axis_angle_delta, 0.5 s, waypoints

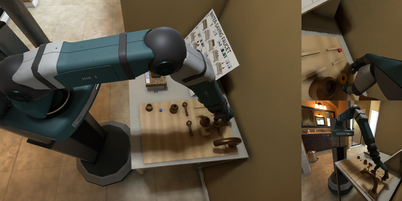R 698 208 53, 11 -24 -96, 78 62 -7, 42, tips 15 18 124, 24 75 125, 7 75 125. Base. Camera 408 -139 772, -10 46 -88, 97 26 2

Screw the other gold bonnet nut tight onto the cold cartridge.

position: -0.3 0.0 -2.5; rotation: 0.08 -0.19 0.98 0.5; gripper: 4.2; thumb: 0.0 0.0 0.0; index: 0.0 0.0 0.0; middle: 0.0 0.0 0.0
base: 0.0 0.0 0.0
